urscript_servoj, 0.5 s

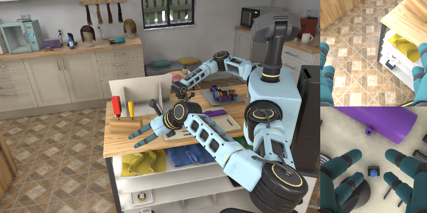R joints 96 48 -114 100 -93 90 81, 439 -284 72, -17 -30 -94, -87 49 0, 29, tips 19 -23 131, 19 23 131, -19 22 131, -19 -22 131. L joints 81 99 -63 139 -99 52 -60, 463 277 315, 75 -25 -61, -32 -95 0, 112, tips 19 66 131, 19 -66 131, -19 -66 131, -19 66 131. Torso joints 685. Base. Camera 150 930 793, 32 -83 -46, -94 -33 -6
servoj([1.6718, 0.8457, -1.9813, 1.7504, -1.6219, 1.5696, 1.4095]) # right
rq_move(188) # right
set_thumb([0.019, -0.023, 0.131]) # right
set_index([0.019, 0.023, 0.131]) # right
set_middle([-0.019, 0.022, 0.131]) # right
set_ring([-0.019, -0.022, 0.131]) # right
servoj([1.4096, 1.7286, -1.1022, 2.4313, -1.7286, 0.9155, -1.0532]) # left
rq_move(0) # left
set_thumb([0.019, 0.066, 0.131]) # left
set_index([0.019, -0.066, 0.131]) # left
set_middle([-0.019, -0.066, 0.131]) # left
set_ring([-0.019, 0.066, 0.131]) # left
set_torso([0.685])
set_base([0.000, 0.000, 0.0000])

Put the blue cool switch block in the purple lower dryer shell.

servoj([1.6243, 0.8248, -1.9973, 1.7219, -1.6532, 1.5233, 1.4077]) # right
set_ring([-0.019, -0.023, 0.131]) # right
